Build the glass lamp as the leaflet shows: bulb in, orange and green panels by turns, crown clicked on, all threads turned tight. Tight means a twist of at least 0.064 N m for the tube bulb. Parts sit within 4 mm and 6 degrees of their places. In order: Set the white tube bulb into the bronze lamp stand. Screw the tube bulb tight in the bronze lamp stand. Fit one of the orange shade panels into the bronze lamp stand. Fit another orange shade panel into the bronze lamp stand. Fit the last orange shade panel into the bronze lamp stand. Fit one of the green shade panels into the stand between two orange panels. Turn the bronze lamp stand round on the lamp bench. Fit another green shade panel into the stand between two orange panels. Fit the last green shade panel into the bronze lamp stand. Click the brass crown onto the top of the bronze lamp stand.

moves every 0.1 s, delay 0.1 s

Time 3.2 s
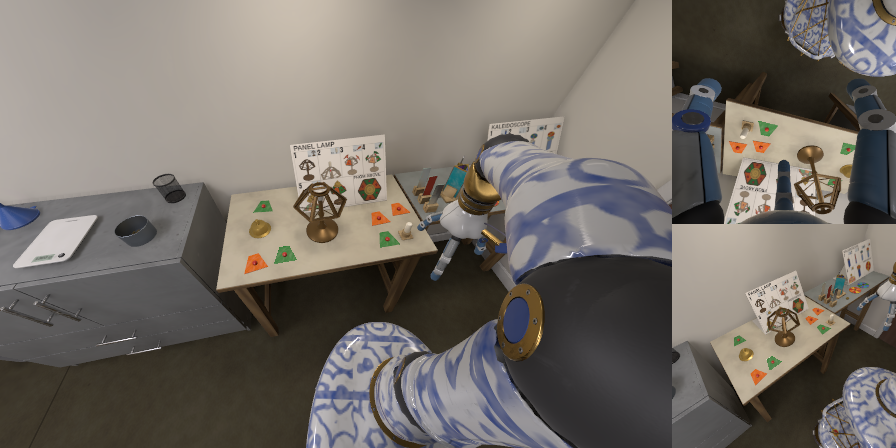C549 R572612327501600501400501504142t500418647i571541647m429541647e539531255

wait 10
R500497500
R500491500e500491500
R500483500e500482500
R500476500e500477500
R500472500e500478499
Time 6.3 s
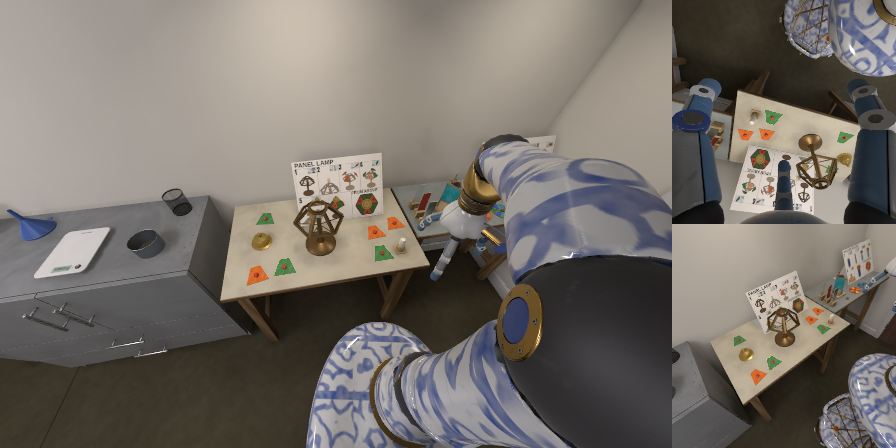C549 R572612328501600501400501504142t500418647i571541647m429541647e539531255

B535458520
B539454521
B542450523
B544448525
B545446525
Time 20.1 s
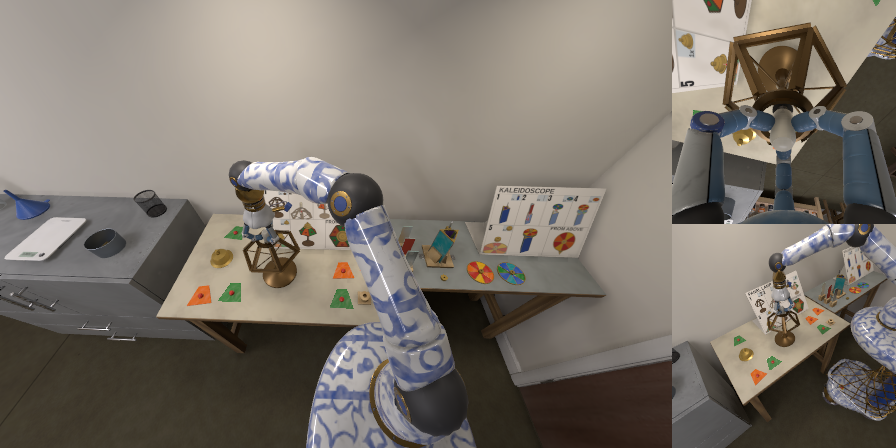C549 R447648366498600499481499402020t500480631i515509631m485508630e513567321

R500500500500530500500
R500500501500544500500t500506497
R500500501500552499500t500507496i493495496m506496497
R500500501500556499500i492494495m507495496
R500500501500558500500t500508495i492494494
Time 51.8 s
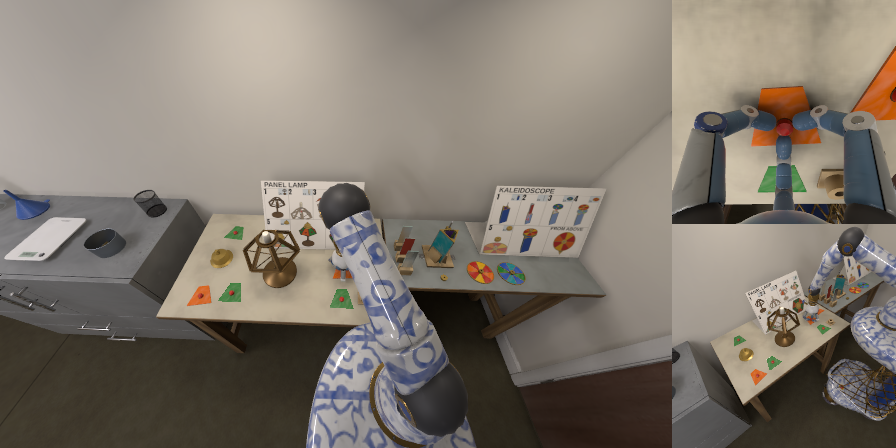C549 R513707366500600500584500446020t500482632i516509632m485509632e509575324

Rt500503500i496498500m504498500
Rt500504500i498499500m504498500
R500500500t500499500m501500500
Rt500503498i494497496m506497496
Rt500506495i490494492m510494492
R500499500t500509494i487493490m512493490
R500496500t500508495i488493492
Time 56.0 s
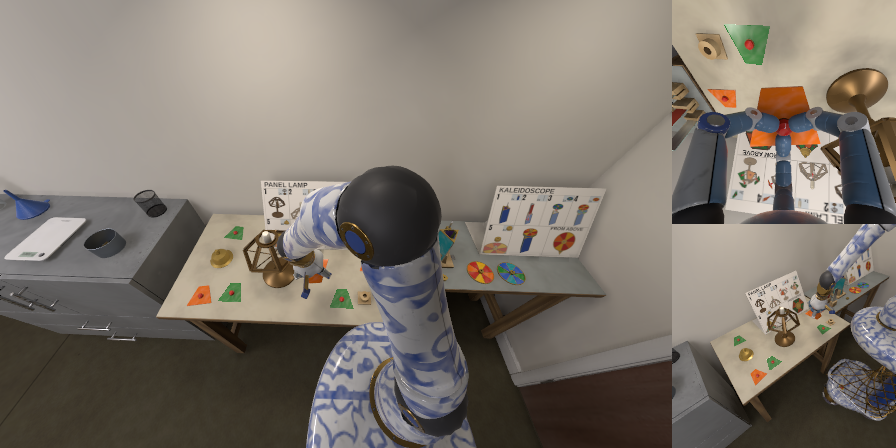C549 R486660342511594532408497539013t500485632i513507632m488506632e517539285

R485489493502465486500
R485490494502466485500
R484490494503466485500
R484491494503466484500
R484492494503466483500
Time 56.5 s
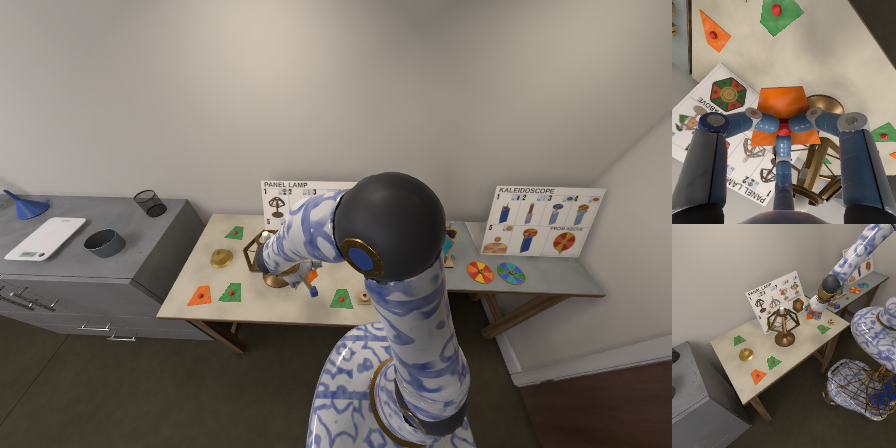C549 R478655339512589544406524478013t500485632i513507632m488506632e516539282

R483493495503467483500
R483493496503468483500
R483494497504468482500
R483495498504468481500
R482497497504469480500
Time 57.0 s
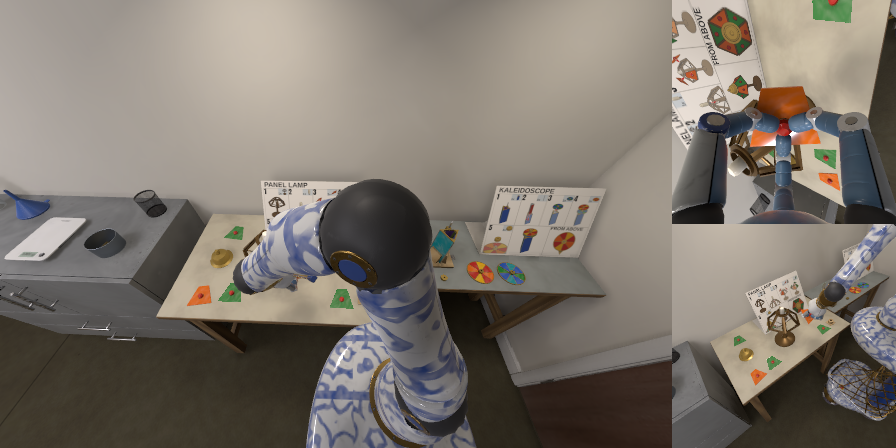C549 R469652337511582556446552434013t500485632i513507632m488506632e512540281

R482498498505470479500
R481498499505470478500
R482499500505470478500
R482500500505471478500
R481502501505472477500
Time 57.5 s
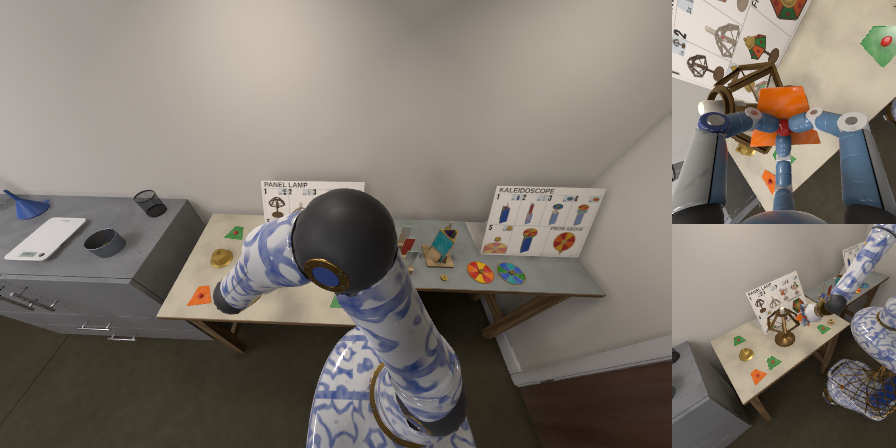C549 R459651337508573568511567426013t500485632i513507632m488506632e505543282

R481503502505473476500
R482504503506473475500
R482504505506475477500
R484506506505478479500
R487507507504482482500
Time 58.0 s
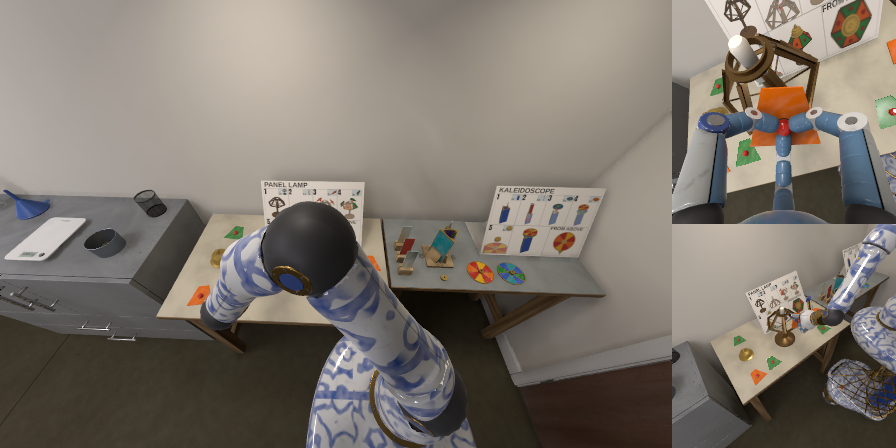C549 R449653340505563577567555451013t500485632i513507632m488506632e497549284

R489508508504486485500
R493508509503490489500
R496508510502494494500
R499504507501497498500
hold
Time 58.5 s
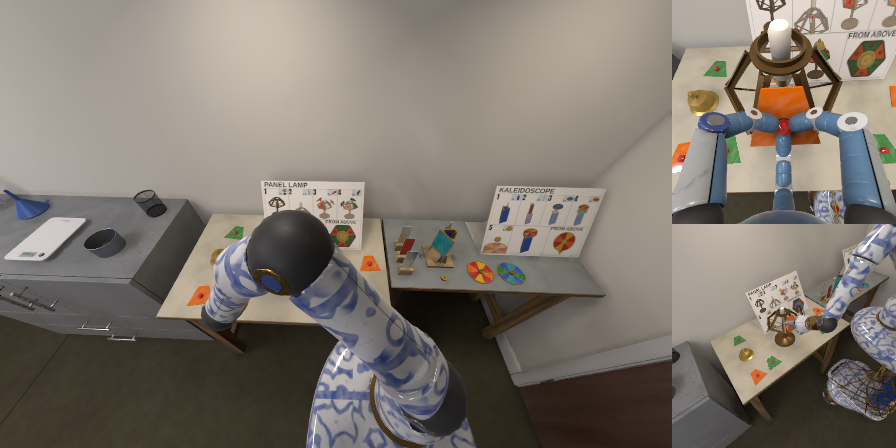C549 R446657344503559580583543465013t500485632i513507632m488506632e492554286

hold
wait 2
R500501501
R500502503
R500502504
R500502504499501501500
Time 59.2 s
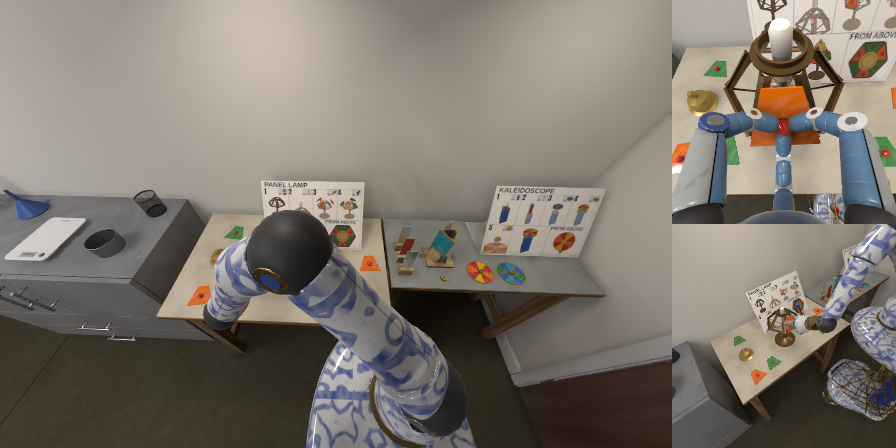C549 R446657345503559580583543465013t500485632i513507632m488506632e492554286

R501502503
R501502503
R500503504
R500503504
R500503503
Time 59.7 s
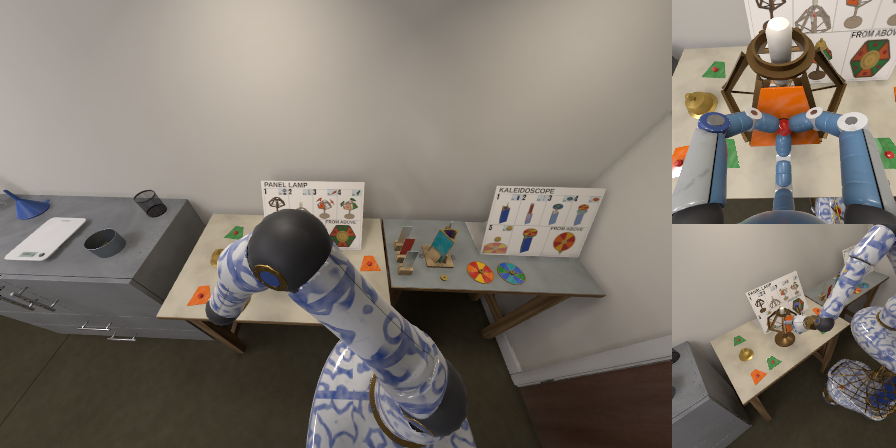C549 R446659347503560580582544464013t500485632i513507632m488506632e491555288

R501502502
R501501502
R500501502
R500501502
R500501502
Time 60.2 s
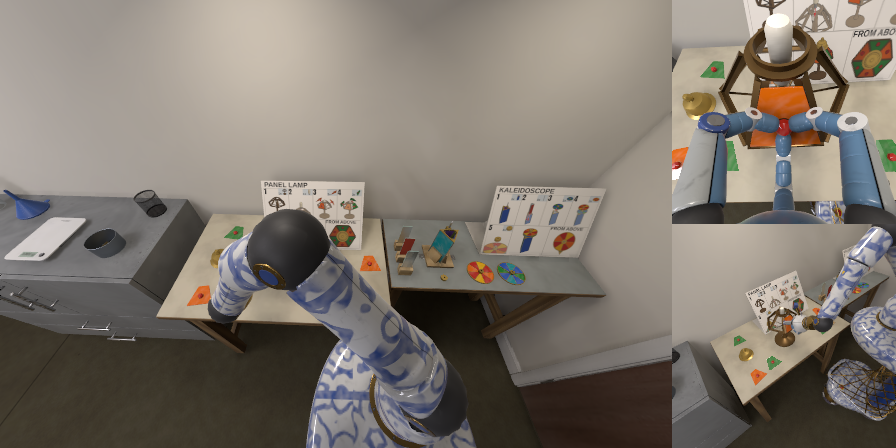C549 R446660348503560580582544464013t500485632i513507632m488506632e491556288

R500501502
R500501502
hold
R501501502
R500500500
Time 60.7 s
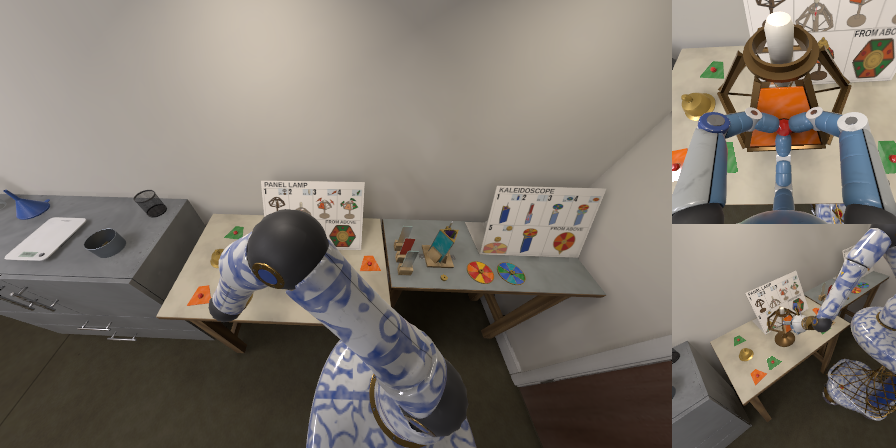C549 R446660349503560580582544464013t500486632i513507632m488506632e490556289

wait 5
Rt500505497i492495495m508497495
Rt500501499i498499499m502499499
Rt500499500i501500500m499500500
Rt500498500i501501500m499501500
Rt500498500i502501500m498501500
Rt500497500i502501500m498501500
Rt500493501i506503500m494504500
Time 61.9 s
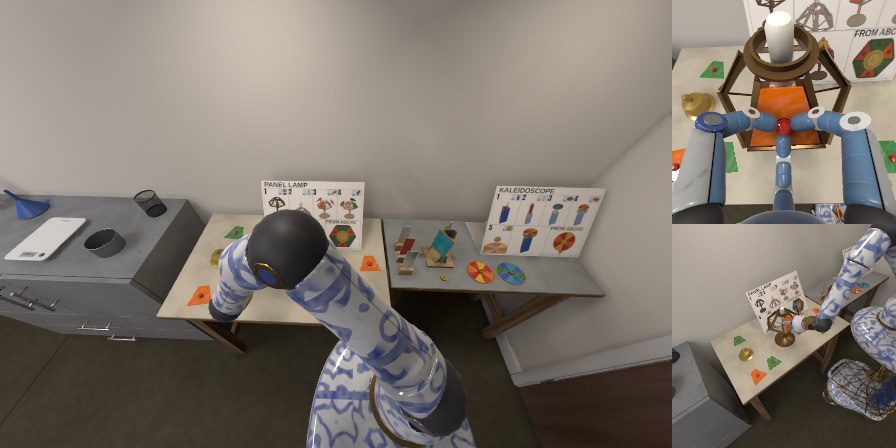C549 R446660349503560580582544464018t500483632i515508632m485508632e490556289

Ri506504500
Rt500494500
R501500501t500496501i502501501m497503501
R501499500i500500501m497502501
R501496496
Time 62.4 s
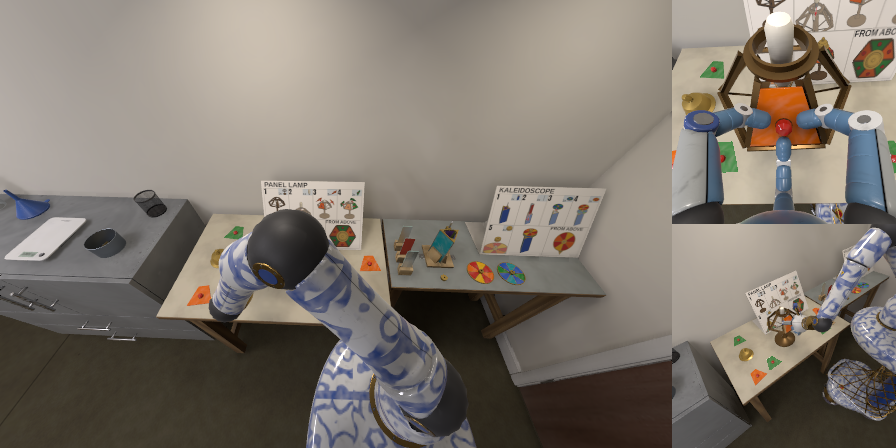C549 R446660349503560580582544464031t500475633i520512633m481511632e491556289

R500493491m498502501
R499489486t500502500m500500501
R500489484m501499500
R500493490
Rt500501500
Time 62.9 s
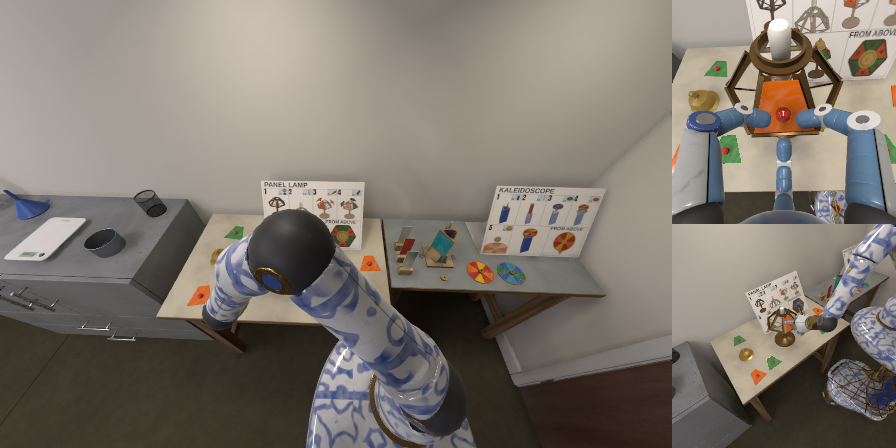C549 R446656343502560580582544464031t500476633i520512633m480512633e492553285

hold
hold
R502495494499503503500
R505490490498507508500
R509488490496512514500
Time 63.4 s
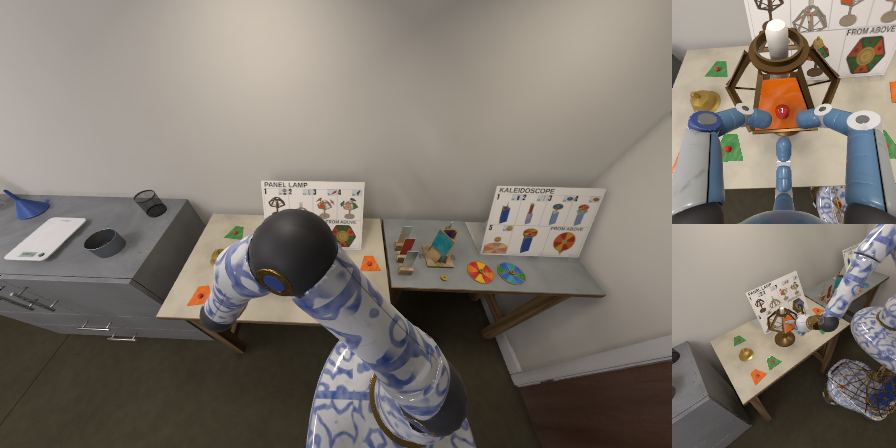C549 R447654341503561579578548460030t500477633i520512633m480511633e494551284

R512490493495517518500
R515492496494522522500
R517494498493526524500
R518496500493527524500
R518497501494527523500
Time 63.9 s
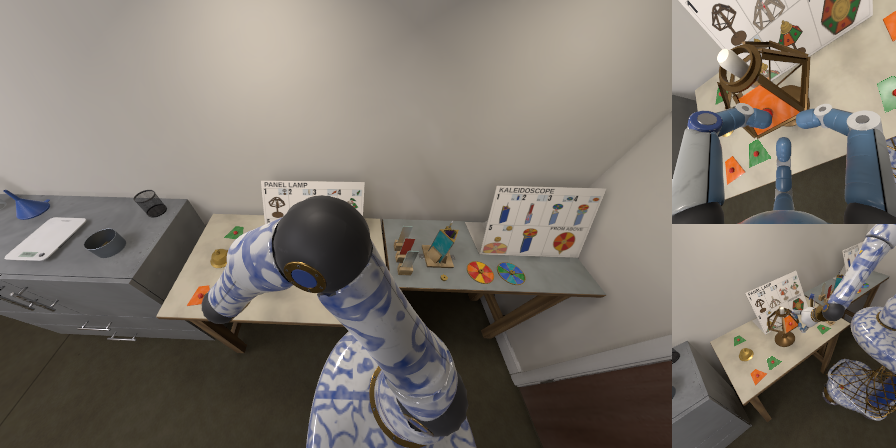C549 R454650339506571570533565432030t500477633i520512633m480511633e503545283

R519498503494529523500
R518499504494530522500
R518501504495530521500
R519502505495530521500
R519503505495530520500
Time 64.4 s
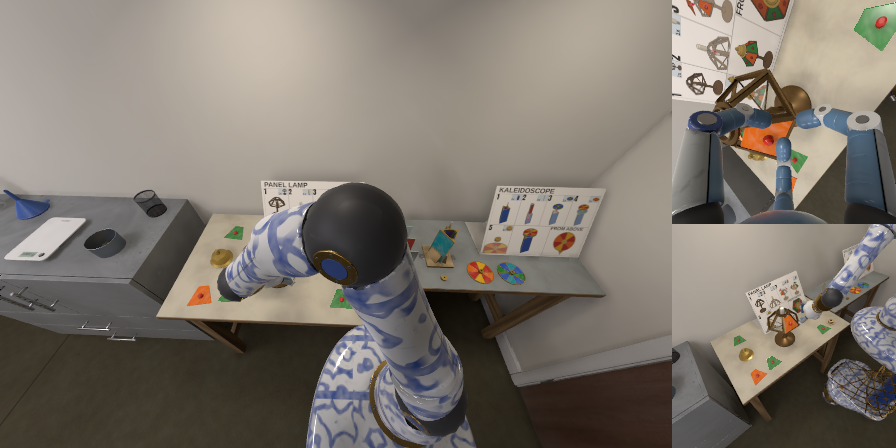C549 R464651340510580559467558426030t500477633i520512633m480511633e510541283

R519504506496532520500
R518506507496532519500
R519506507496532518500
R520507508497533517500
R520508508497534516500
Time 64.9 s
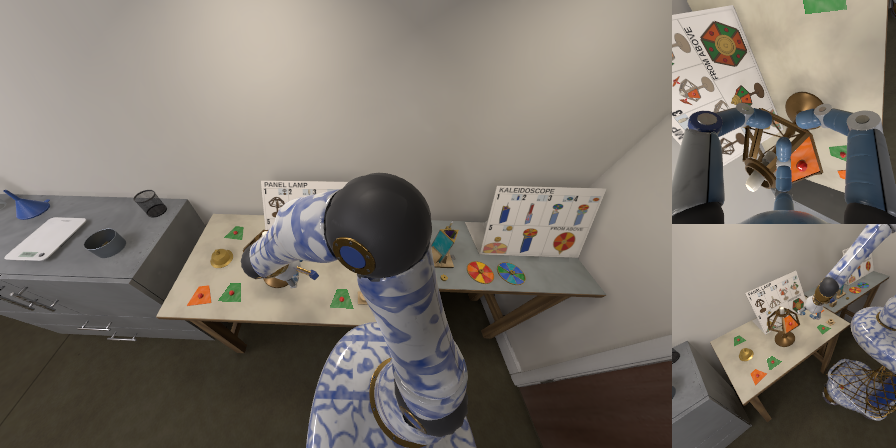C549 R474654343511588547415533459030t500477633i520512633m480511633e515540284

R520509509497534516500
R519509509497534515500
R520510509498534514500
R519511509498535514500
R520511509499535514500
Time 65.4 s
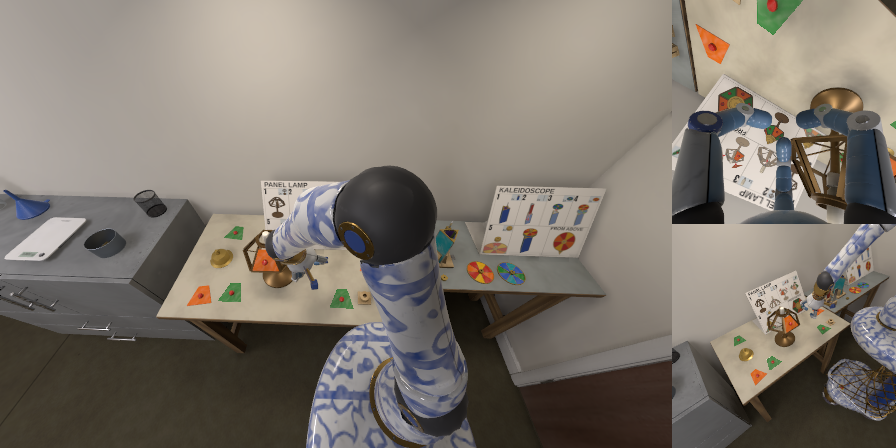C549 R485659348512593535402506518030t500477633i520512633m480511633e517541288

R520512510499535513500
R521513510499536512500
R520513511499536511500
R521513511499536511500
R521514510499536511500
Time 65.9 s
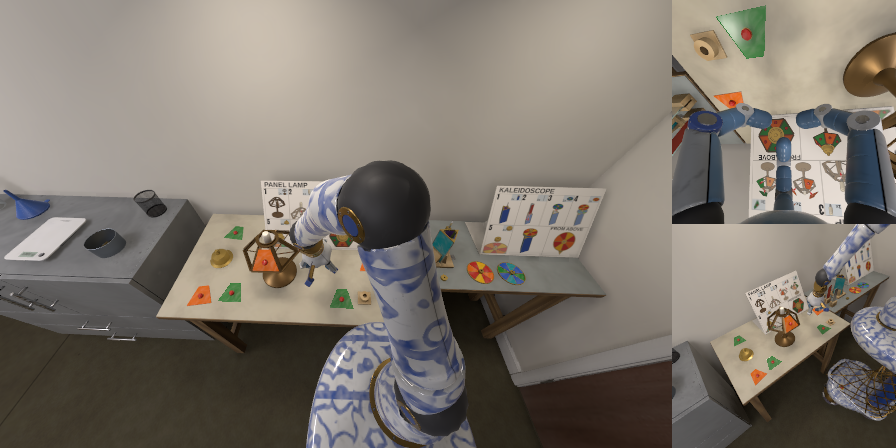C549 R496666353511596526434488574030t500477633i520512633m480511633e517543294

R521515510500536510500
R520515511500536509500
R520515511500537509500
R521515511499537509500
R521514511499537508500
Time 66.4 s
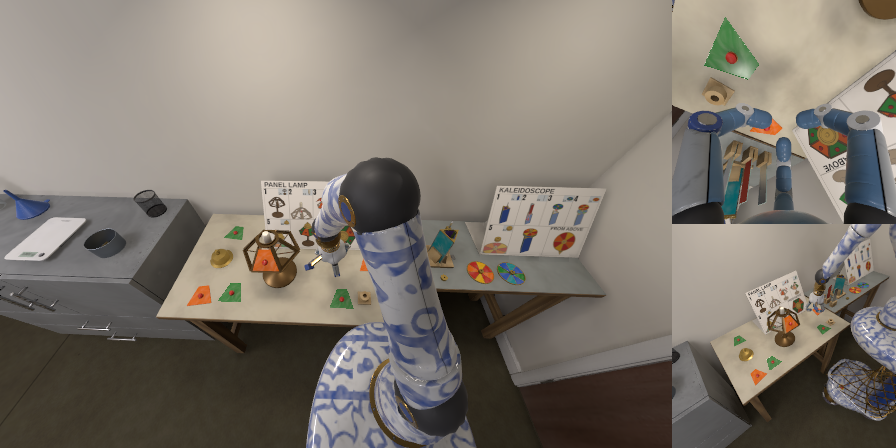C549 R506675358509598518498482598030t500477633i520512633m480511633e518547302

R521514511500537507500
R521515511500537507500
R521515511500537507500
R521514511499537506500
R520513511499537506500
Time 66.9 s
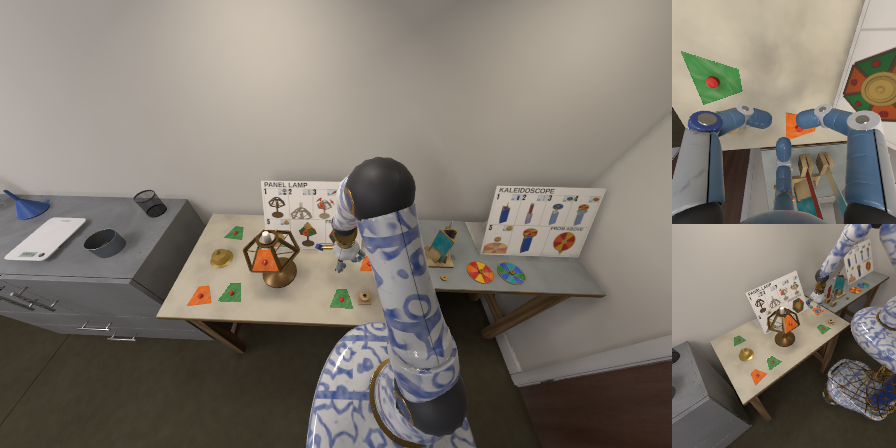C549 R517682364506599511562487577030t500477633i520512633m480511633e520553311

R521513511499537505500
R521513511499537505500
R521513510499537504500
R521513510499537504500
R520513511499537503500
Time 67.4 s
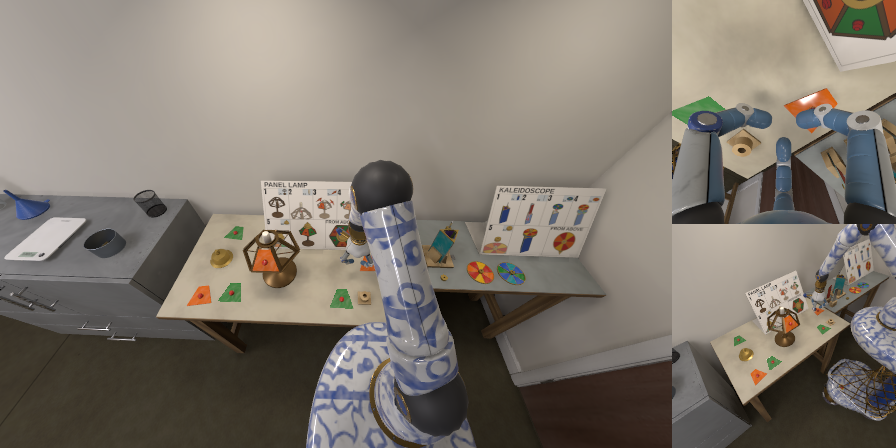C549 R529690369503600506598496520030t500477633i520512633m480511633e523560319

R521513511498537503500
R520513510498535502500
R518514508499532502500
R515514507499527501500
R512514506499522501500
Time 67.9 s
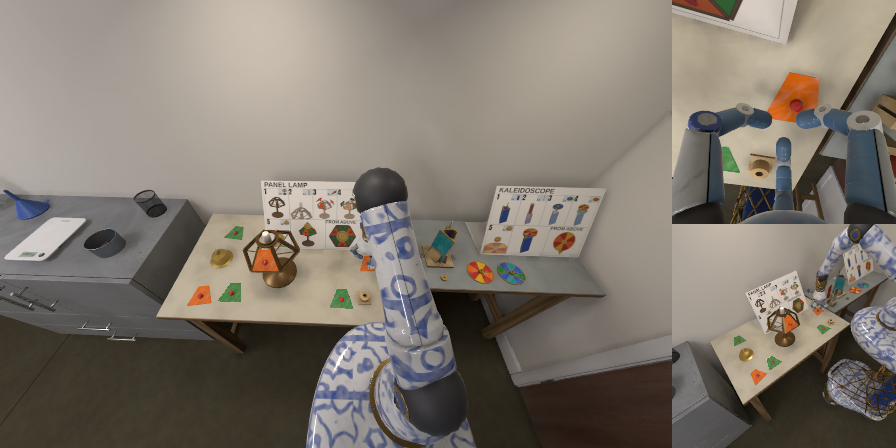C549 R538697374501600501592500460030t500477633i520512633m480511633e525569326

R508514504499515501500
R505513502500509500500
R502508501
hold
R500500499
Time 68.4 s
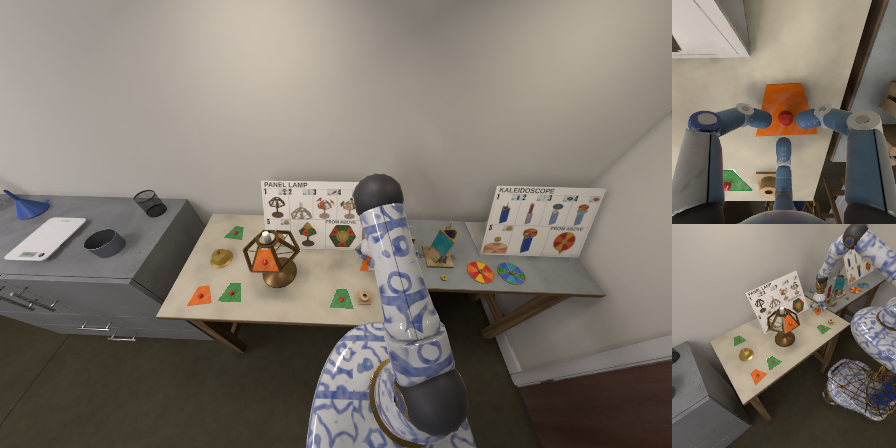C549 R541702375500600500584500446030t500477633i520512633m480511633e525573330

hold
hold
hold
R501502500
R501504499
R501506499
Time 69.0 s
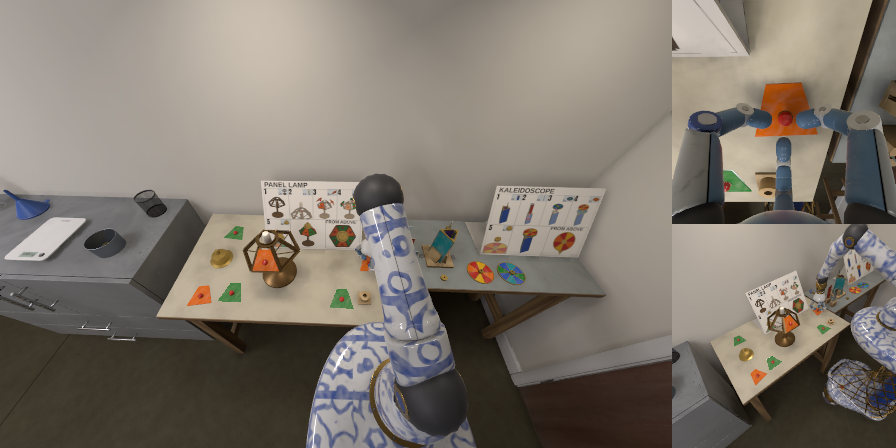C549 R541703375500600500584500447030t500477633i520512633m480511633e525574330

R501507499
R501507500
R500507500
R500506499
R500504499t500503500i497498500m503499500
